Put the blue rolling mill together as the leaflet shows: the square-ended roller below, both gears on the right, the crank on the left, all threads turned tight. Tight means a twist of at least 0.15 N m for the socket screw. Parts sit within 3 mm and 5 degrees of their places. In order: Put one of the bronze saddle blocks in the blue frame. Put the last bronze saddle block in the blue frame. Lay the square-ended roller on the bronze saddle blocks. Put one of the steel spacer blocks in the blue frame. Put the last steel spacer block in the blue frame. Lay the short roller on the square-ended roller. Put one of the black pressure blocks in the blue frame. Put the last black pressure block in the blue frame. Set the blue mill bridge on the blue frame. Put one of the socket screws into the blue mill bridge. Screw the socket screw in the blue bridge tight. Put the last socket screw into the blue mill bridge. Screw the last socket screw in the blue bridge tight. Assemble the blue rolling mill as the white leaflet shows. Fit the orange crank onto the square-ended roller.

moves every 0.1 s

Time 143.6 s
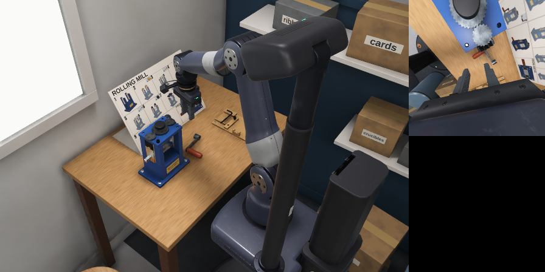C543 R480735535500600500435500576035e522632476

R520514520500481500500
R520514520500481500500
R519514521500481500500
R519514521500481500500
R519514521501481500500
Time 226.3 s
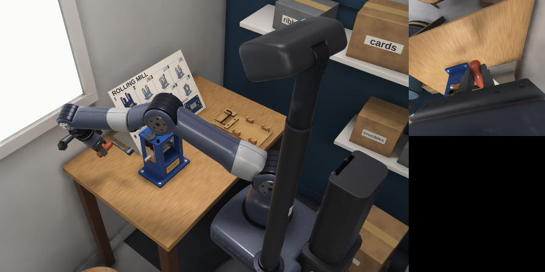C543 R400752504522594526423500563023e467675466

R497493504
R499496502502500499500
hold
hold
hold
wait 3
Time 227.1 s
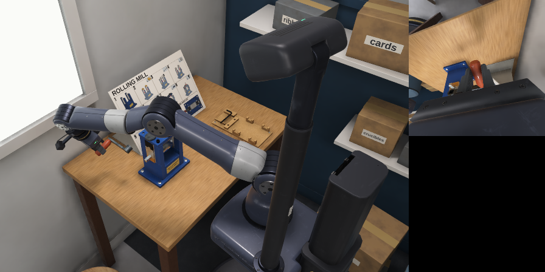C543 R399751505523593529423500563023e465678466

R506503498497500502500
R510508495493500504500
R515513493489500506500
R517517491486500508500
R517516491486500509500
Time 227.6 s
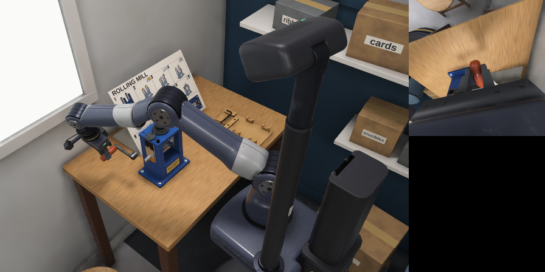C543 R404757502514598514422502563023e471669468

R516513493488500508500
R514509498492500505500
R511505502495499502500
R509501505
R507499506
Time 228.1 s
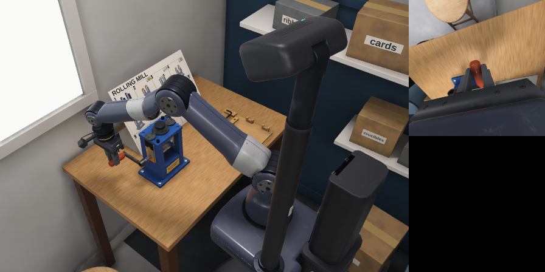C543 R410763501506600500422504562023e476664472

R508498507
R509498509
R509498509
R508498508
hold
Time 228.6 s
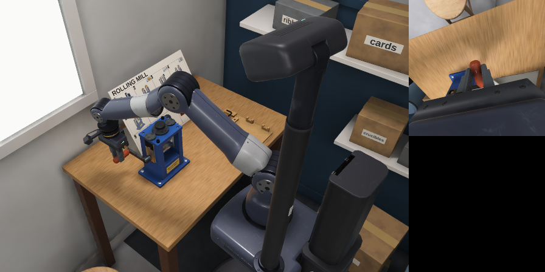C543 R414763506505600500422504562023e478662475

hold
hold
R502498500500500499507
hold
R502503500
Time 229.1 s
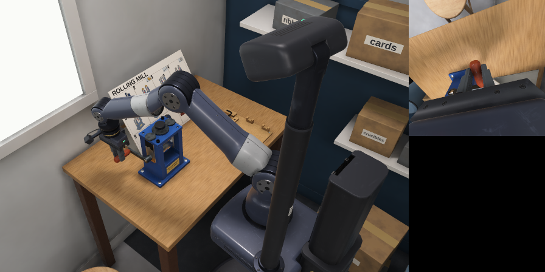C543 R414763506506600500422504562023e478662475

R502512499
R503519498
R505522497500500501500
R507522495
R509521494
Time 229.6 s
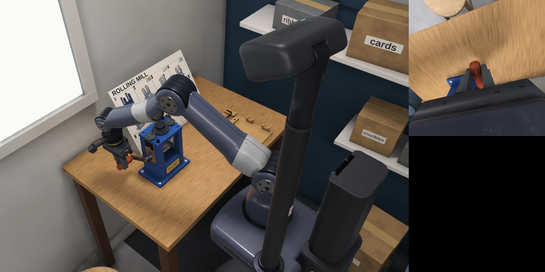C543 R416774504506600500421505562023e476666475

R510519493
R512519491
R513517490
R514516489
R515513488
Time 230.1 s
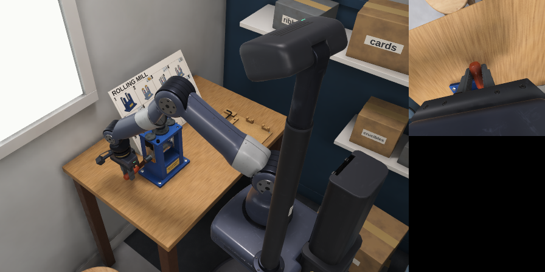C543 R423784499506600500422505562024e475667475

R517511486
R519507485
R519504486
R518501487
R514500489
